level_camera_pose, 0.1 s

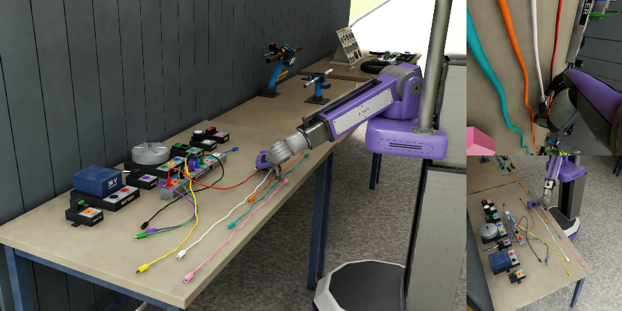R 165 800 1883, 43 58 69, -89 15 43, 6, tips 18 30 104, 18 65 104, 6 37 87, -8 31 78, -18 32 71. Base. Camera 805, 0 37 93, 100 -1 0
R541700721543558569411515543006t500500500i500500500m500500500r500500500l500500500 B500500500

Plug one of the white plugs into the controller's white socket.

R541700721536558573410503543006r500500499l501500500
